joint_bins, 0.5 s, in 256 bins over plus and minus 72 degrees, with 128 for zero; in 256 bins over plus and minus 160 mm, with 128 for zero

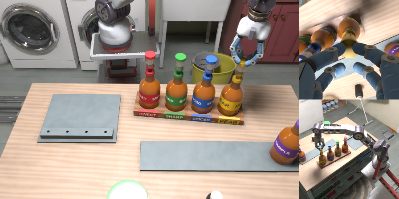R joints -42 39 54 0 87 -19, 789 447 296, 0 0 -100, 49 87 0, 10, tips 19 -12 147, 18 13 147, -18 14 147, -18 -15 147. Torso joints 399. Base. Camera 1485 74 862, -68 6 -73, 8 100 1

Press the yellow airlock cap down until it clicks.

129 129 128 128 127 127 0 128 134 128 128 122 128 128 122 128 128 134 128 128 128 128 128
